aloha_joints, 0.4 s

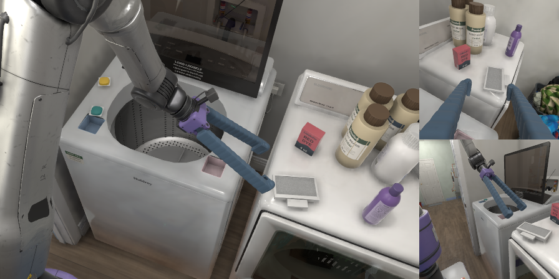R joints 16 26 132 -92 43 145, 552 -435 78, 10 -74 -67, -98 -19 6, 110. Torso joints 100. Camera -91 -329 985, 61 5 -79, 20 -98 9
[0.271, 0.461, 2.299, -1.613, 0.750, 2.537, 0.58, 0.100]

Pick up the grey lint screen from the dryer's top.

[0.358, 0.545, 2.347, -1.901, 0.801, 2.831, 0.58, 0.100]
